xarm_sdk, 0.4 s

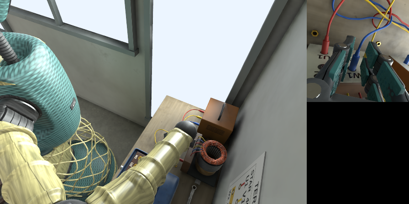R 729 -126 890, 11 28 -95, 42 86 30, 22. Camera 582 -552 1709, 0 64 -76, 100 2 2
arm.set_servo_cartesian([728.8, -125.8, 889.7, 162.8, -1.4, 154.1])
arm.set_gripper_position(165)

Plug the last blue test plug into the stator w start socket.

arm.set_servo_cartesian([680.5, -97.1, 932.2, 164.0, 1.0, 152.3])
